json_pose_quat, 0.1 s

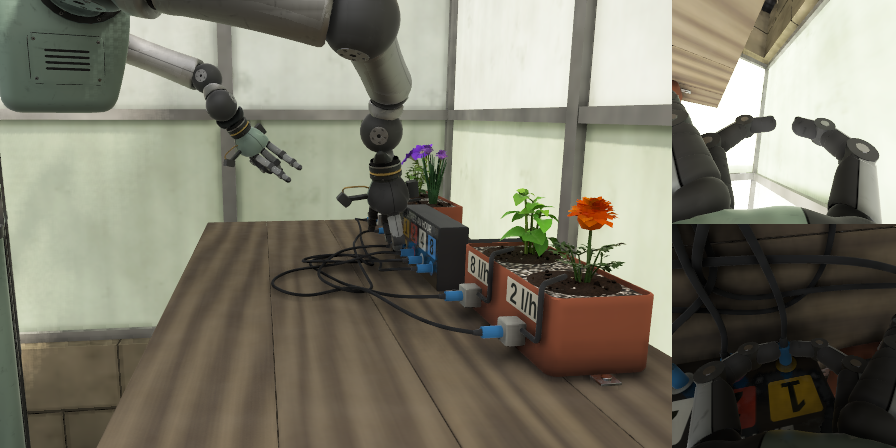R 596 -144 843, 20 10 -97, 33 93 16, 6, tips 0 -12 127, 23 103 129, 0 12 130, -23 103 128. L 565 399 944, 64 11 -76, -18 98 -1, 15, tips 0 17 129, 23 -103 129, 0 -15 131, -23 -103 129. Base. Camera -4 -1048 1099, 46 87 -19, 89 -46 0
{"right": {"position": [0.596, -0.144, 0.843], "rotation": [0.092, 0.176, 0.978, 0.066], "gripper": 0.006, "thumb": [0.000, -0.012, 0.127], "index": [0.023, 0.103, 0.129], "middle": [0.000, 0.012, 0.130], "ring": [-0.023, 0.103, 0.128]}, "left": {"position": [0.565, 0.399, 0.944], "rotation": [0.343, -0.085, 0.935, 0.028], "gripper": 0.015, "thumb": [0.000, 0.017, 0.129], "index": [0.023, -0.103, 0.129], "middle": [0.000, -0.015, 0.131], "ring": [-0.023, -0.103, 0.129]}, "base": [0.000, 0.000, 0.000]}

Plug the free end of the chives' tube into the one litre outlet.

{"right": {"position": [0.610, -0.150, 0.846], "rotation": [0.096, 0.180, 0.977, 0.067], "gripper": 0.000, "thumb": [0.000, 0.010, 0.110], "middle": [0.000, -0.023, 0.097]}, "left": {"position": [0.565, 0.399, 0.943], "rotation": [0.342, -0.085, 0.935, 0.028], "middle": [0.000, -0.015, 0.130]}}
